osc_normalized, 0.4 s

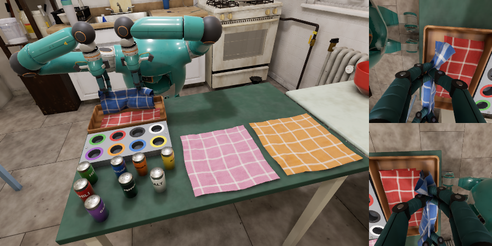R 355 -220 113, -10 0 -99, -99 -1 10, 0, tips 0 -7 147, 12 2 146, -12 5 148. L 357 -85 114, -10 -1 -99, 99 1 -10, 0, tips 0 5 146, 12 -5 148, -12 -4 146. Base. Camera 1132 -19 480, -78 12 -61, 20 98 -6

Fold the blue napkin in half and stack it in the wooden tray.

[0.084, -0.004, -0.087, -0.004, 0.068, -0.011, 1.00, 0.000, 0.000, 0.000, 0.000, 0.000, 0.000, 0.000, 0.000, 0.000, 0.086, 0.004, -0.088, 0.004, 0.063, 0.009, 1.00, 0.000, 0.000, 0.000, 0.000, 0.000, 0.000, 0.000, 0.000, 0.000, 0.000, 0.000, 0.000]
